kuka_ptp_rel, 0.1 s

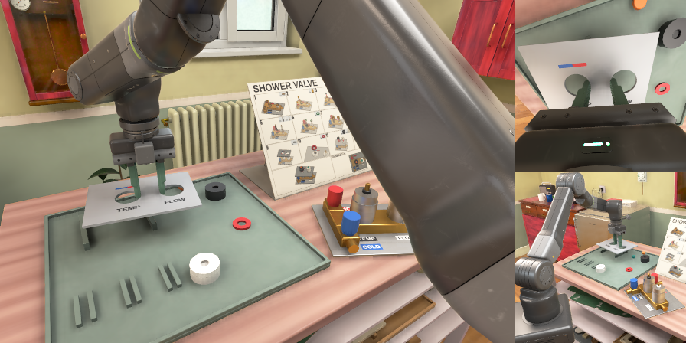R joints -52 57 54 0 68 29, 512 478 93, 0 0 -100, 40 -92 0, 36. Torso joints 491. Base. Camera -36 252 418, 89 1 -45, 3 -100 3

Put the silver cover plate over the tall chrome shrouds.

PTP_REL {A1 1.41, A2 -2.10, A3 3.54, A4 -0.02, A5 -1.47, A6 -0.53}
GRIP(26.2)
